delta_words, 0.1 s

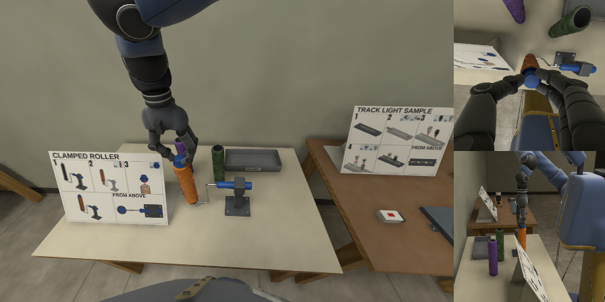R -153 336 327, 0 100 0, 100 0 -2, 19, tips 0 -20 175, 15 20 177, -15 23 178. Camera 1387, 0 69 72, 100 0 0

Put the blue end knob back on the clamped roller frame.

R left 1 down 1 near 2 cw 24 close 15t500524489i500483494m500476491
